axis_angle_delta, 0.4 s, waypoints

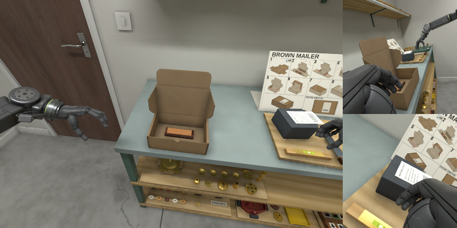R 549 -477 116, -8 23 -97, 100 -2 -9, 46, tips 13 10 105, 18 68 105, 4 69 105, -11 69 102, -23 71 92. L 443 301 172, -26 -56 -79, -58 74 -33, 61, tips 12 -3 105, 18 -76 105, 3 -76 105, -10 -77 102, -23 -78 91. Base. Head 7 42. Camera 136 11 554, 74 10 -67, 13 -99 0

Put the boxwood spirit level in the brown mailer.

right position: 0.1 0.8 -8.2; rotation: 0.00 0.10 0.99 0.5; gripper: 4.6; thumb: 0.0 0.1 -0.1; index: 0.0 -0.1 0.0; middle: 0.0 0.0 0.0; ring: 0.0 0.0 0.0; little: 0.0 -0.1 0.0
left position: 0.0 0.0 0.0; rotation: -0.88 -0.46 0.11 0.1; gripper: 6.1; thumb: 0.0 0.0 0.0; index: 0.0 0.0 0.0; middle: 0.0 0.0 0.0; ring: 0.0 0.0 0.0; little: 0.0 0.0 0.0
